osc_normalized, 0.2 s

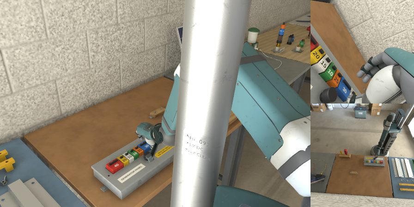R 387 568 942, 40 21 -89, 16 94 29, 38, tips 15 20 124, 21 74 125, 4 73 126. Base. Camera -276 84 1588, 71 49 -50, 57 -82 2

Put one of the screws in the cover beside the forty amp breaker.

[0.000, 0.000, 0.000, 0.000, 0.000, 0.000, 0.21, 0.000, 0.000, 0.000, 0.000, 0.000, 0.000, 0.000, 0.000, 0.000, 0.033, 0.000, 0.004]
